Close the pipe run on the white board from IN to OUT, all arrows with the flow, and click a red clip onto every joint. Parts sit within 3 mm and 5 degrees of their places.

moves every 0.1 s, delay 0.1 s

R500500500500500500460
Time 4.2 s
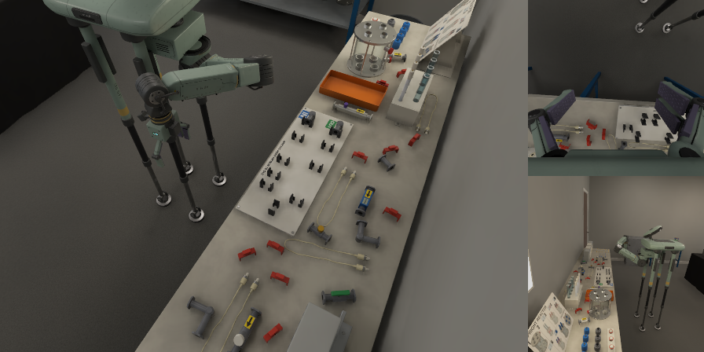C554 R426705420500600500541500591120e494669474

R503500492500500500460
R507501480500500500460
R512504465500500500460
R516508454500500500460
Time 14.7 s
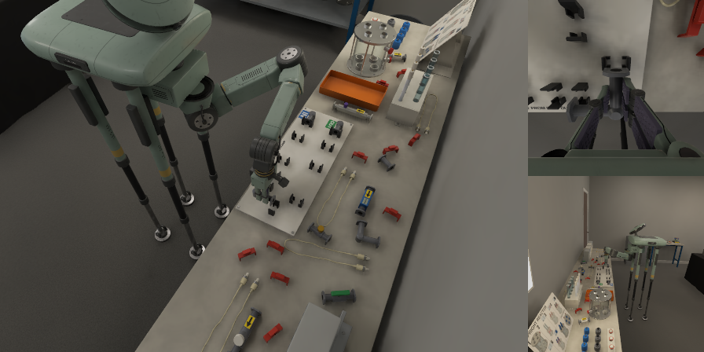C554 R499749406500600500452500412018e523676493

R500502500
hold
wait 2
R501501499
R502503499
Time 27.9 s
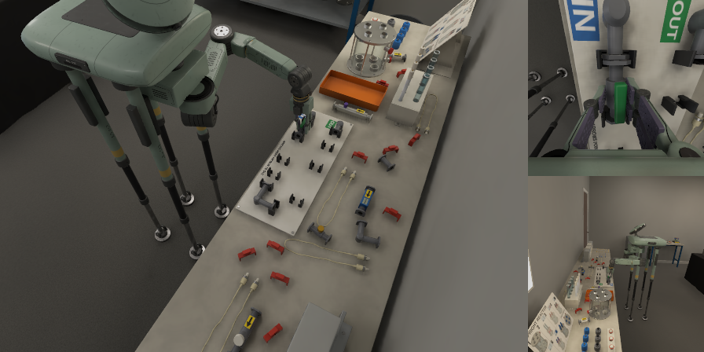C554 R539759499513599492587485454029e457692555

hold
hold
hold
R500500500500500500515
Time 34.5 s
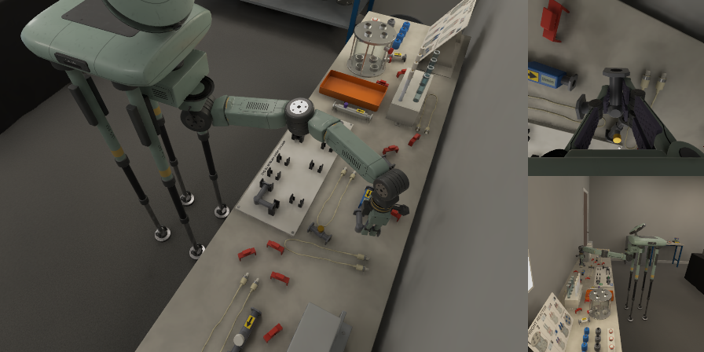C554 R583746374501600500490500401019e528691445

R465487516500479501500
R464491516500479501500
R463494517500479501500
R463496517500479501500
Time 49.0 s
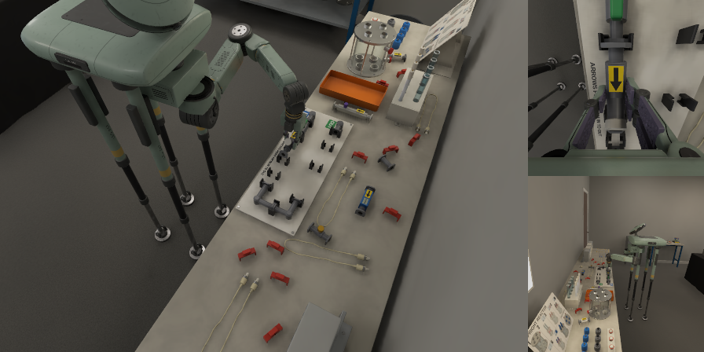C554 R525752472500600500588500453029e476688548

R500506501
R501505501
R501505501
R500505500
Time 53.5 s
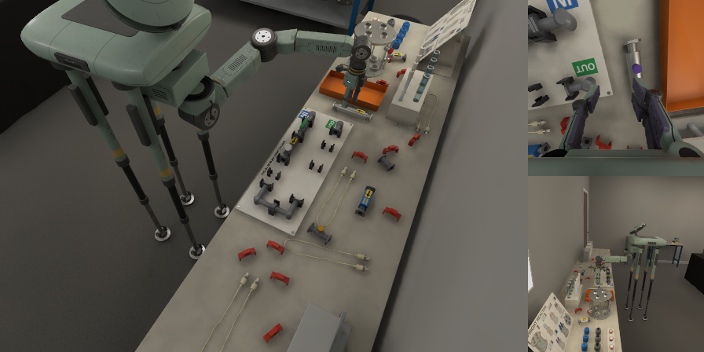C554 R589741523500600500562500578053e498684533

R524507518501487499500
R516509512501492499500
R508510506
R502507501
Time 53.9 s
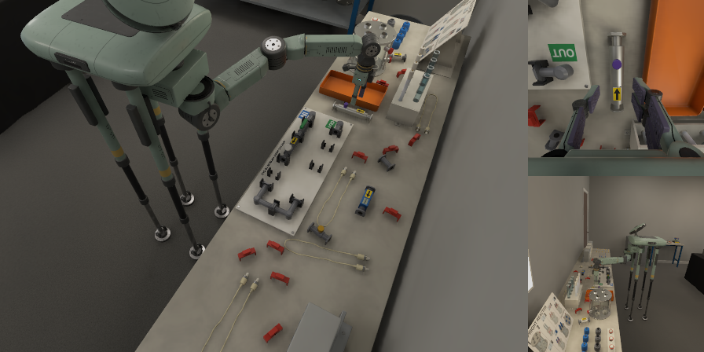C554 R598744529500600500548500588053e507688526

R500505500500500500500
hold
hold
hold
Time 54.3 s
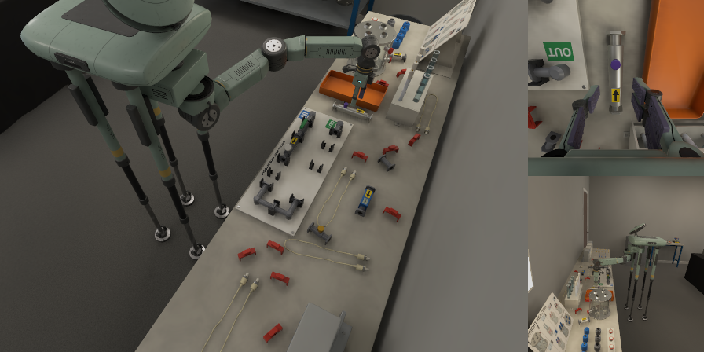C554 R598746530500600500548500588053e508689526

R500510500
R499520500500499500500
R499531500
R499534500
R499530500
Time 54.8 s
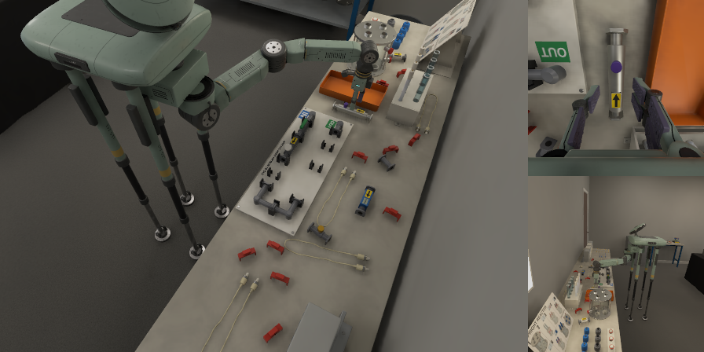C554 R598753530500600500547500588053e507692527

R500522500500500500460
R501512500500500500460
R500507500500500500460
R500503500500500499460
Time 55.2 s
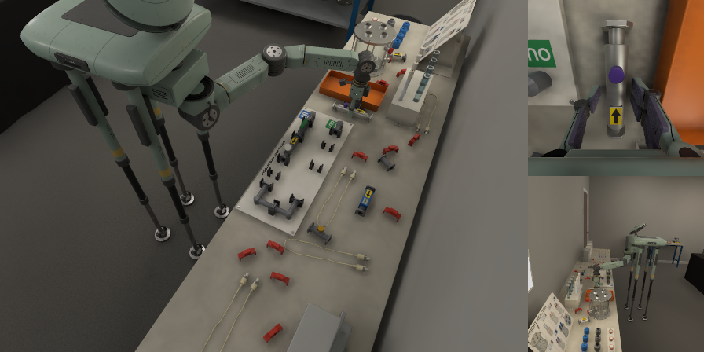C554 R598763529500600500547500588046e507697527

R500501500500500499461
R500500500500500500500
hold
hold
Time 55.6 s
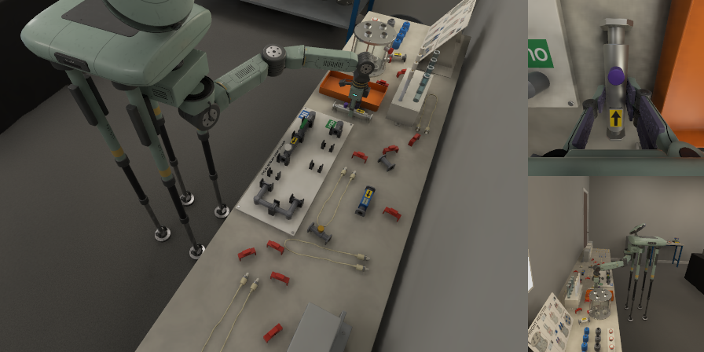C554 R597763530501600500547500588031e507697528

R500487500
R499473499
R497459493500505500500
R492453485500510500500
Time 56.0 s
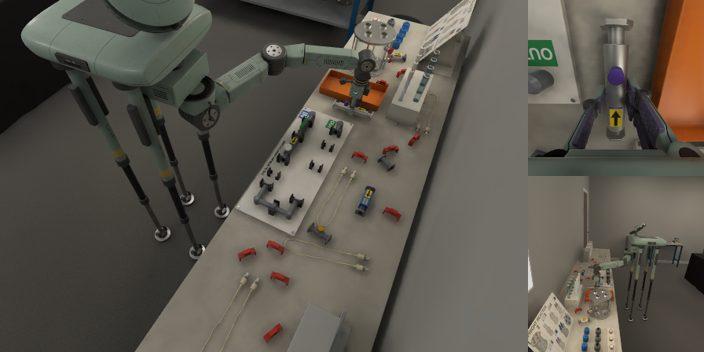C554 R597759530500600500547500588031e507695528

R485458474500515500500e487479508
R478468465500518500500
R475481457500520500500
R474488455500520501500
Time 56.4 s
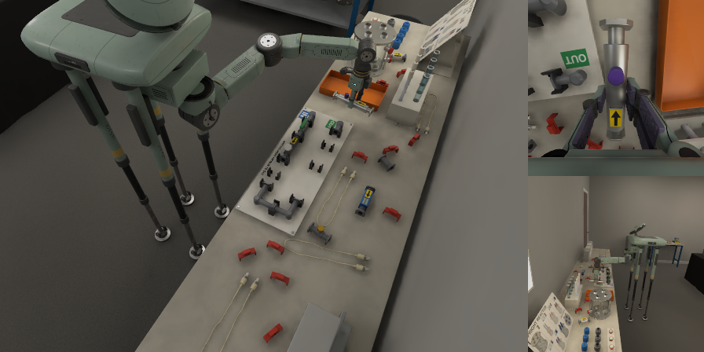C554 R592743520501600500563499578031e502686531

R473494453500521501500
R472497453499520501500
R473498453499520501500
R473498453499520501500
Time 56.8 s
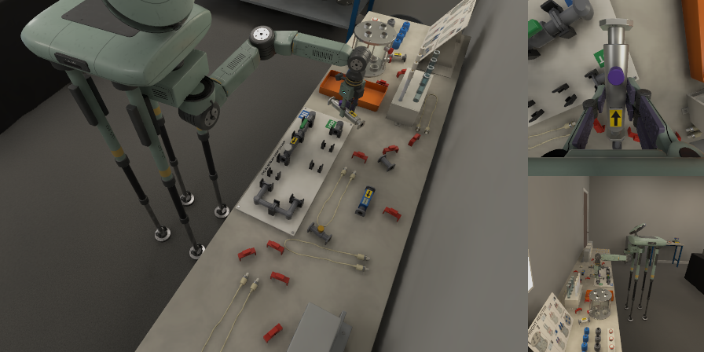C554 R581740501501600501582499557031e497682534

R472499452500520500500
R473500453499520500500
R473500453499520501500e505503497
R473500453499520501500
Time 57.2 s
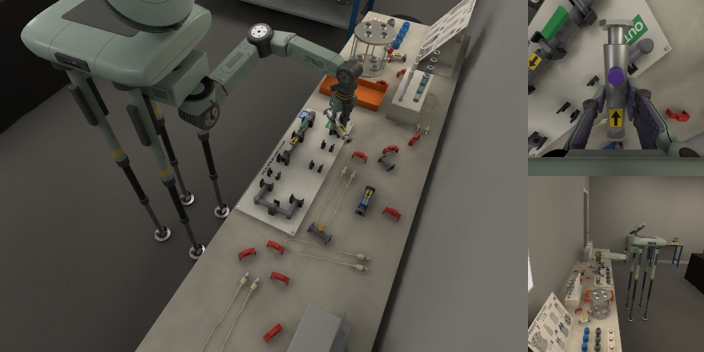C554 R570740482501600501595499532031e496680534

R473499454500519501500
R473499454500519500500
R472499452500520500500
R473499453499520500500
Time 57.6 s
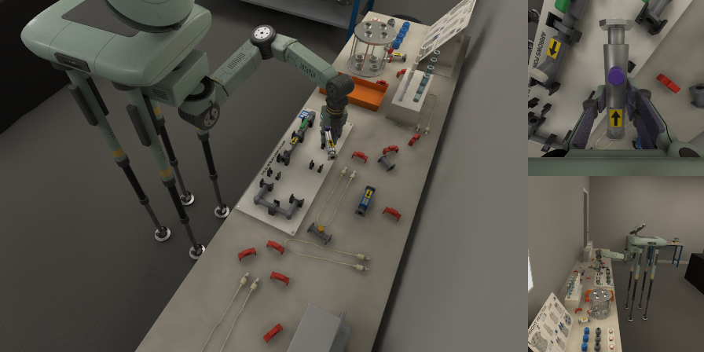C554 R559740463501600501600499504031e499680531

R473500453499520501500
R473501454500520501500
R473505453500520500500e521504478
R475509456500519500500
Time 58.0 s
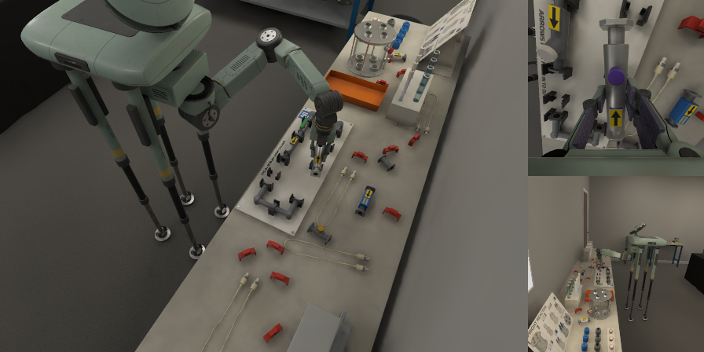C554 R548740444500600501597500476031e506679524

R481516467499515500500
R487520478499511500500
R493517490499506500500
R498510497
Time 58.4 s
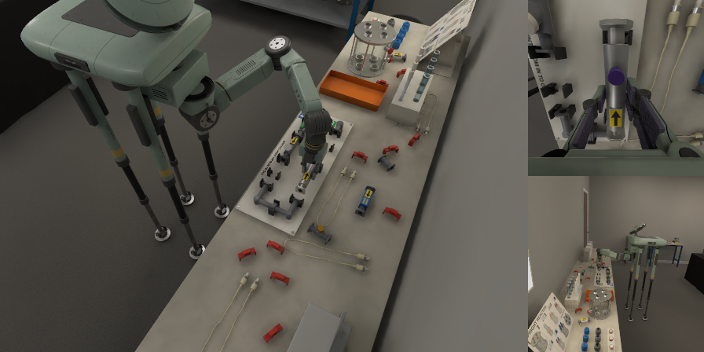C554 R539747430501600500589500455031e513682516

R500505500
R500503501
hold
hold
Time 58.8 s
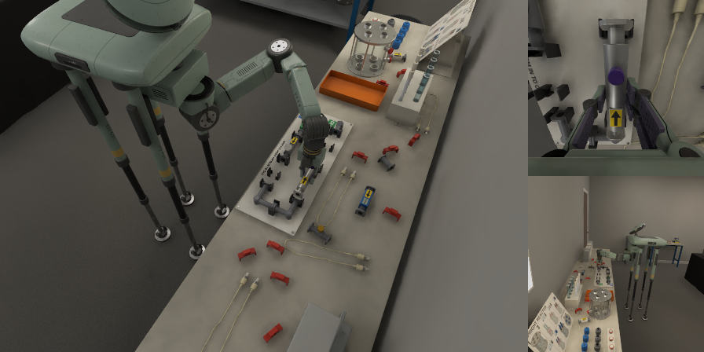C554 R539750429501600500588499453031e514684516

R501499500
hold
hold
R500501500500500501500
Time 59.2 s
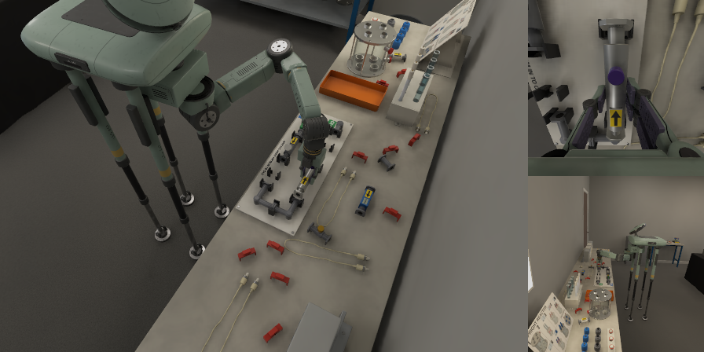C554 R539750429501600500588499453031e514684516

R500502500500501501500
R500504500
R500505500
R500505500
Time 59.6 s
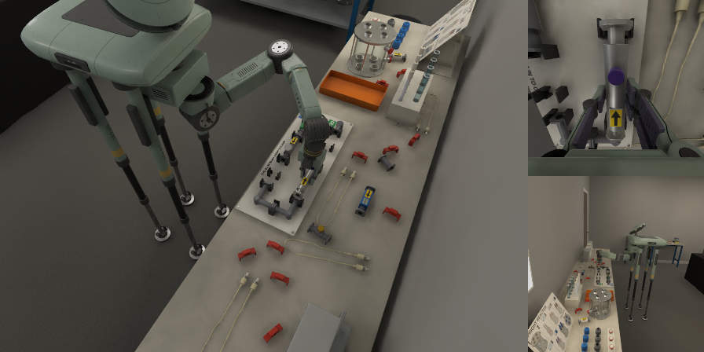C554 R539752429500600500588500453031e514685516

R500505500
R499505499
R499505499
R499505499
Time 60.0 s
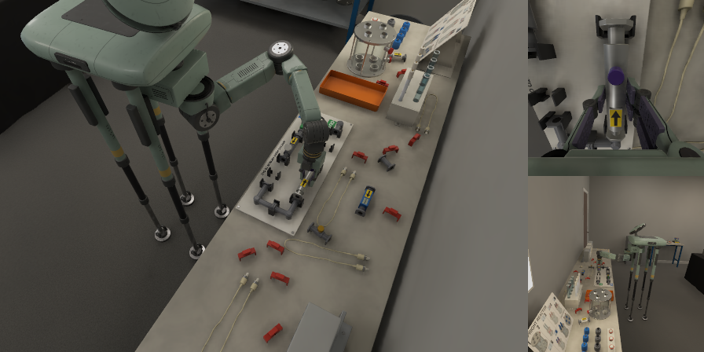C554 R539754429500600500588500453031e515686516

R500505500
R500505500
R500505500
R500505500
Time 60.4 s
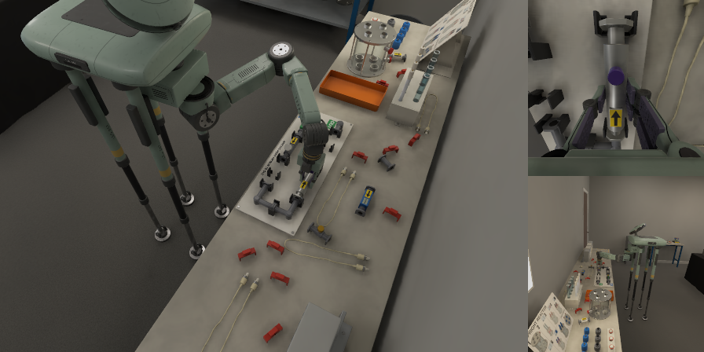C554 R539757429500600500588500453031e515687515

R500505500
R500505500
R500505500
R500505500
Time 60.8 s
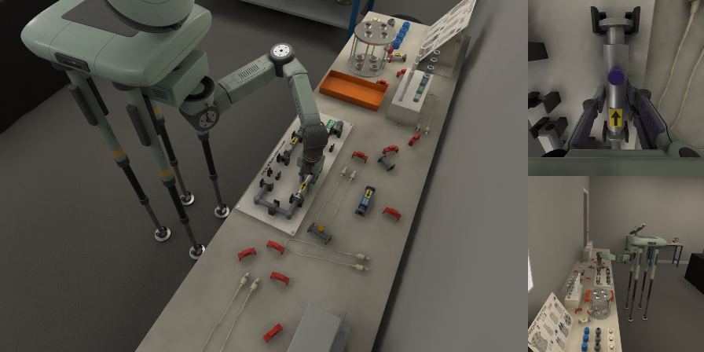C554 R539759429500600500588500453031e515688515

R500503500
hold
hold
R500501500500500500515
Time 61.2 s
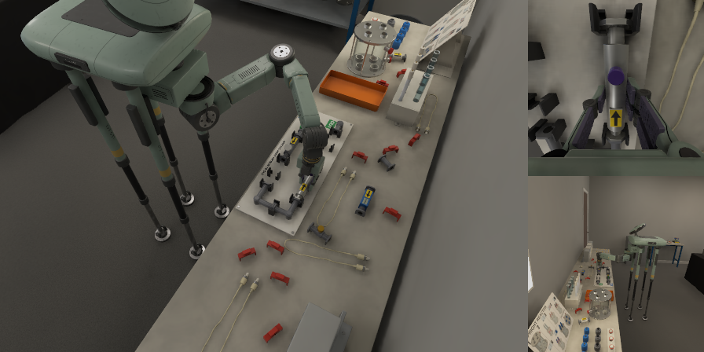C554 R539760429500600500588500453031e515689515

hold
hold
hold
hold
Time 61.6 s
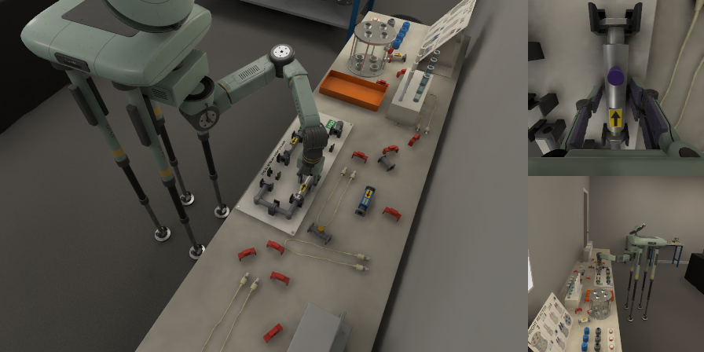C554 R539761429500600500588500453046e515689515

hold
R500497500
R500486500
R502474500500500500505
R511464497
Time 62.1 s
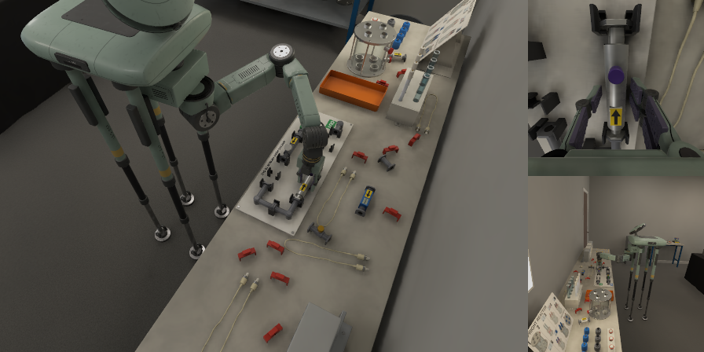C554 R539759429500600500588500453046e515688515

R522461493
R535469488e510492480
R546480484e515499473
R551491482e518503467
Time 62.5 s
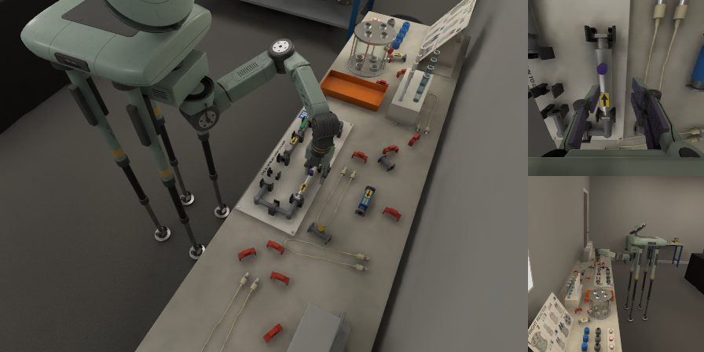C554 R547744426500600500588500453051e516682511

R554495482e518505465
R553499483
R555502482
R555505482
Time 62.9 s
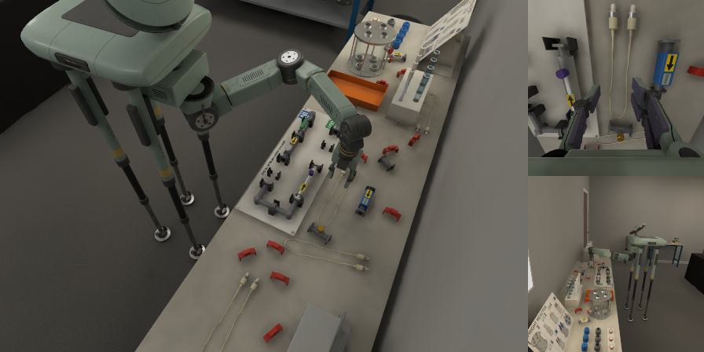C554 R568741419499600500588501453051e523684497

R552507483
R541511487
R529514491
R515513496
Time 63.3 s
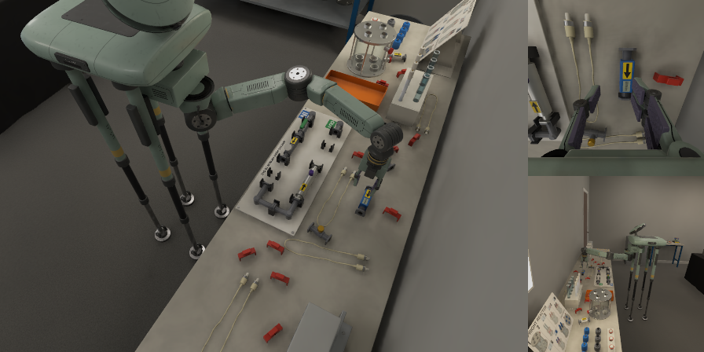C554 R588744412498600500588501453051e529688479

R506510498
R501507500
R500504500
hold
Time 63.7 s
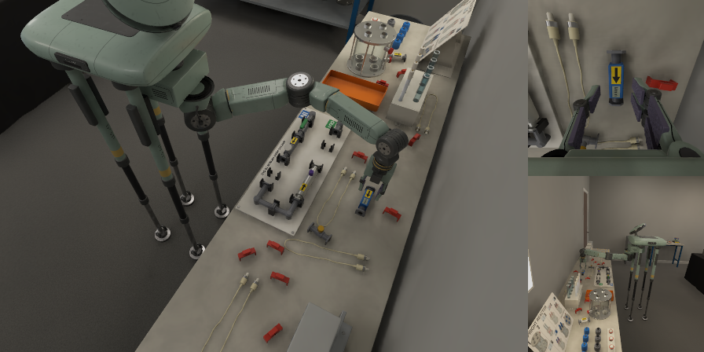C554 R592748411499600500588501453051e530690476

hold
R501502500
R501509500
R500518500
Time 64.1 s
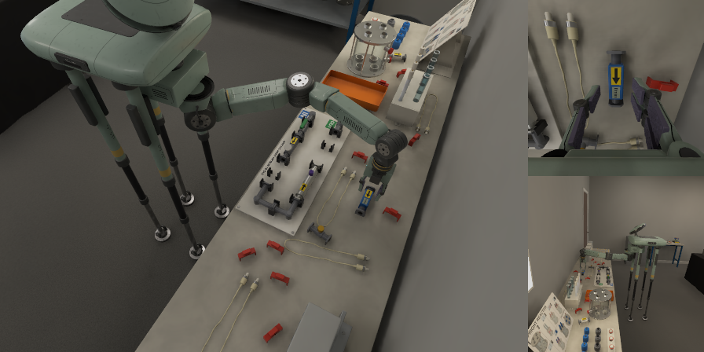C554 R592749411500600500588500453051e530691476

R500527500
R500530500500499499500
R500526500
R500518500500500500460
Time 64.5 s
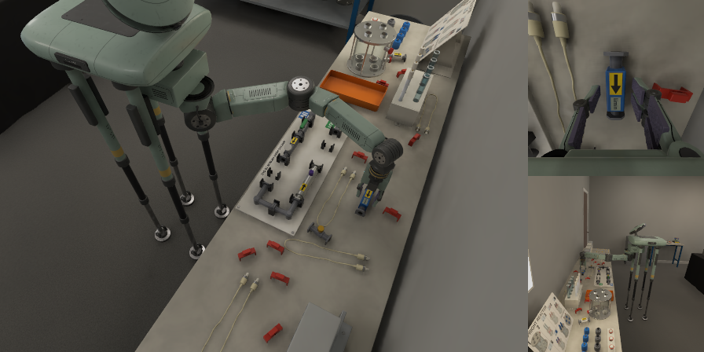C554 R593759411500600500588500453051e530695477

R499511500500500500460
R500506500500500500460
R500502500500500500460
R500500500500500500465
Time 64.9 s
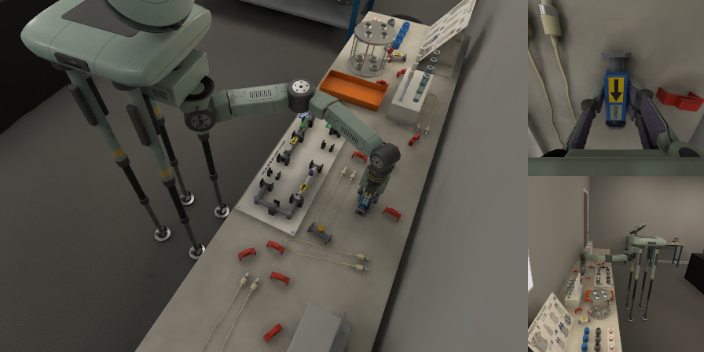C554 R592763411500600500588500453031e531698477

hold
hold
hold
hold
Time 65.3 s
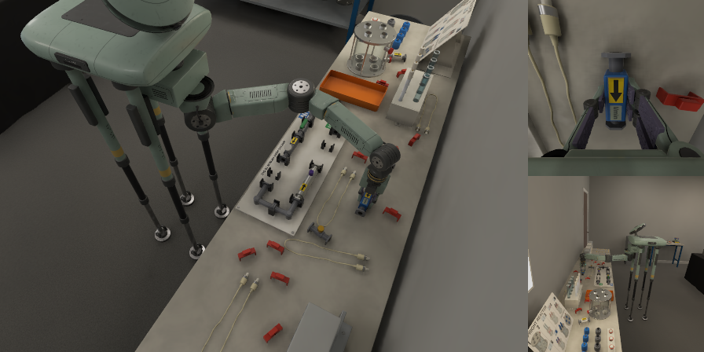C554 R592763411500600500588500453030e531698477

R500487500
R500475500500501500500
R499468501500504500500
R498471502500508500500
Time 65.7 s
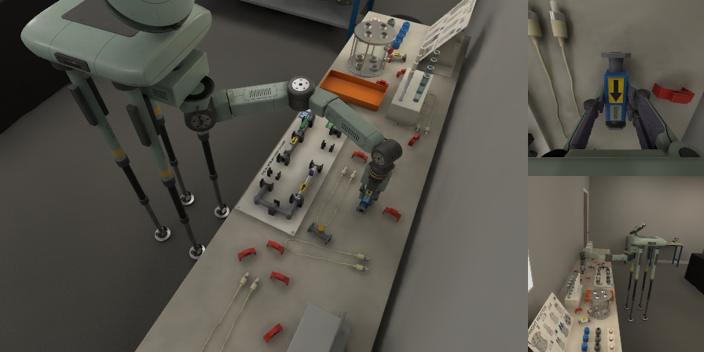C554 R592757411500600500588500452029e530695477

R498477504500514500500
R497484506500518500500
R495487508500520500500
R494488508500520500500
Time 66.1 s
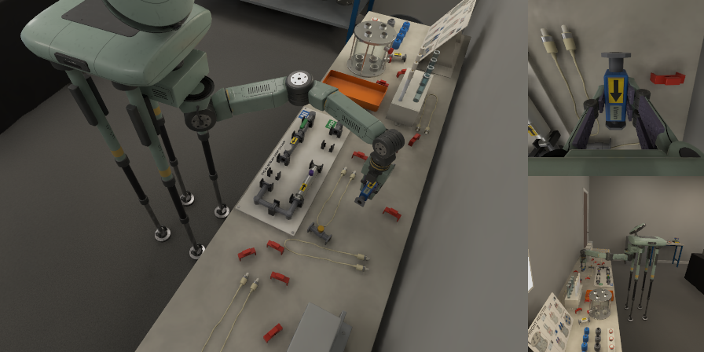C554 R591749413501600500576500435029e530691479

R493489508500519501500
R493491510500520501500
R493493511500520500500
R493493511500520500500
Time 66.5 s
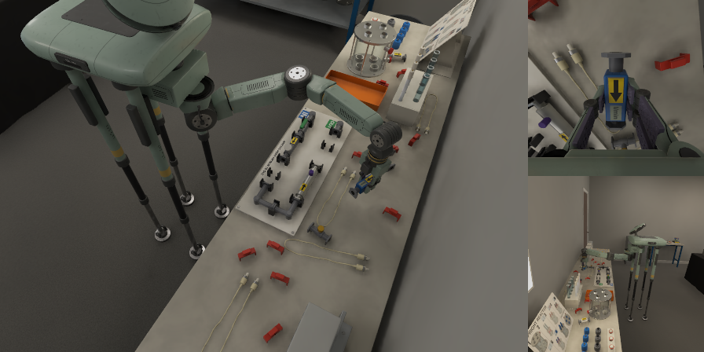C554 R588745417500600500555500416029e528689484

R492494511500519500500
R492495512500520500500
R492495512500520500500
R492495512500520501500
